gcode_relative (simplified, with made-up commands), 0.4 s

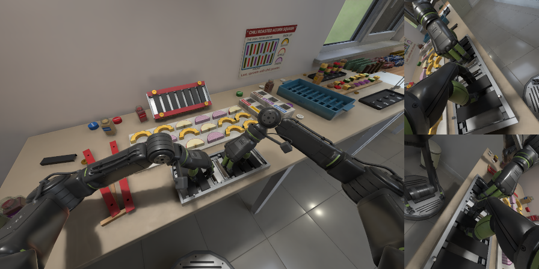R 424 -126 32, 3 0 -100, -41 91 -1, 27, tips 15 26 124, 24 68 125, 6 68 125, -10 43 56, -22 41 51. L 379 3 31, -1 -1 -100, -42 91 0, 27, tips 14 -26 124, 23 -68 125, 6 -68 125, -10 -42 56, -22 -42 51. Base. Head 0 44. Camera 105 -1 513, 72 0 -70, 0 -100 0

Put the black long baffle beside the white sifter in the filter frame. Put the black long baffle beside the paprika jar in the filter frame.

T1 G91 G1 X0.4 Y-0.1 Z-1.9 A0.0 B-0.1 C0.0 S11.9
T2 G91 G1 X-0.5 Y-0.3 Z-1.2 A0.0 B0.0 C0.0 S11.9
T2 M100 (thumb) 1.2 0.6 0.4
